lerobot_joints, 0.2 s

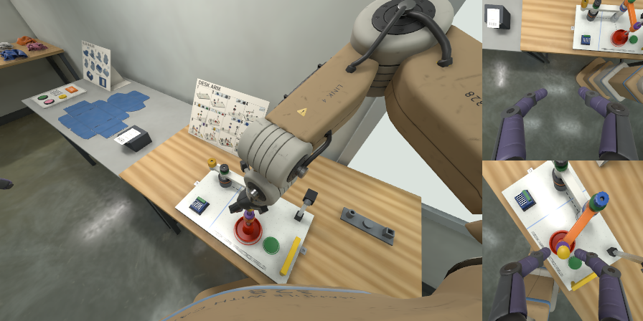R joints 107 1 -112 126 -70 -14 -66, 317 -91 1034, 29 4 -95, 14 -99 1, 38, tips 0 -28 146, 0 27 146. L joints 150 60 -119 114 -84 32 -166, 357 358 1258, 23 -19 -95, -64 -77 0, 50, tips 0 34 146, 0 -33 147. Torso joints 632. Base. Head -13 49. Camera 92 -15 1499, 64 -15 -75, -22 -98 0
{"right_j1.pos": 107.1, "right_j2.pos": 1.5, "right_j3.pos": -112.5, "right_j4.pos": 125.8, "right_j5.pos": -69.7, "right_j6.pos": -14.4, "right_j7.pos": -66.0, "right_grip.pos": 30, "right_thumb_x.pos": 0.0, "right_thumb_y.pos": -27.5, "right_thumb_z.pos": 145.9, "right_index_x.pos": 0.0, "right_index_y.pos": 26.9, "right_index_z.pos": 146.5, "left_j1.pos": 150.0, "left_j2.pos": 60.3, "left_j3.pos": -118.6, "left_j4.pos": 114.2, "left_j5.pos": -83.9, "left_j6.pos": 31.6, "left_j7.pos": -166.4, "left_grip.pos": 40, "left_thumb_x.pos": 0.0, "left_thumb_y.pos": 33.6, "left_thumb_z.pos": 146.0, "left_index_x.pos": 0.0, "left_index_y.pos": -33.0, "left_index_z.pos": 146.7, "t1.pos": 631.8, "forward.pos": 0.0, "left.pos": 0.0, "turn_left.pos": 0.0, "pan.pos": -12.7, "tilt.pos": 48.7}

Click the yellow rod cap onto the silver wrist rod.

{"right_j1.pos": 112.7, "right_j2.pos": 0.2, "right_j3.pos": -107.9, "right_j4.pos": 127.5, "right_j5.pos": -70.7, "right_j6.pos": -7.8, "right_j7.pos": -62.6, "right_grip.pos": 54, "right_thumb_x.pos": 0.0, "right_thumb_y.pos": -43.5, "right_thumb_z.pos": 145.9, "right_index_x.pos": 0.0, "right_index_y.pos": 43.0, "right_index_z.pos": 146.5, "left_j1.pos": 150.1, "left_j2.pos": 60.3, "left_j3.pos": -118.6, "left_j4.pos": 114.2, "left_j5.pos": -83.9, "left_j6.pos": 31.6, "left_j7.pos": -166.5, "left_grip.pos": 40, "left_thumb_x.pos": 0.0, "left_thumb_y.pos": 34.3, "left_thumb_z.pos": 146.0, "left_index_x.pos": 0.0, "left_index_y.pos": -32.8, "left_index_z.pos": 146.8, "t1.pos": 631.5, "forward.pos": 0.0, "left.pos": 0.0, "turn_left.pos": 0.0, "pan.pos": -12.7, "tilt.pos": 48.7}
